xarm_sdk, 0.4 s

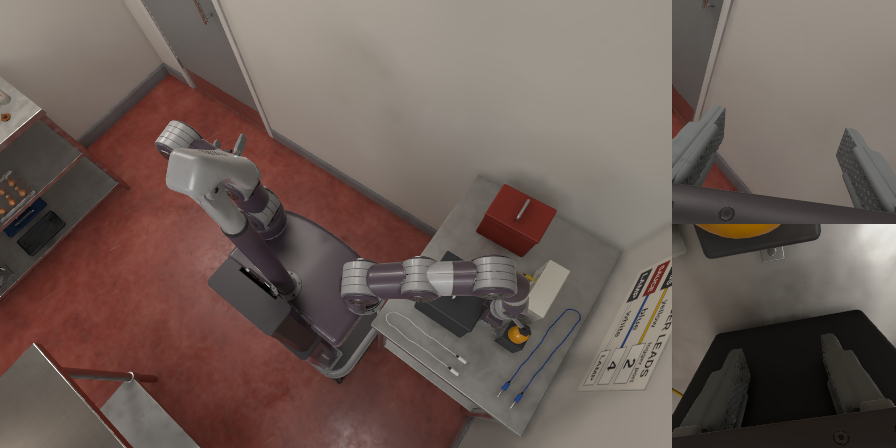R 283 -512 105, 0 14 -99, -100 -3 0, 61. L 204 487 356, 83 50 -25, 56 -78 28, 94. Base. Camera -132 -384 1451, 26 32 -91, 61 -78 -10
right.set_servo_cartesian([282.6, -511.9, 104.6, -179.7, 7.9, -88.3])
right.set_gripper_position(553)
left.set_servo_cartesian([204.0, 486.9, 355.9, 132.3, -67.8, 81.3])
left.set_gripper_position(850)
base.move(0.0, 0.0, 0.0)

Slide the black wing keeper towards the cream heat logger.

right.set_servo_cartesian([281.0, -494.0, 103.5, -180.1, 9.4, -88.1])
left.set_servo_cartesian([203.9, 487.3, 355.7, 132.3, -67.7, 81.3])
base.move(0.0, -0.2, 0.0)
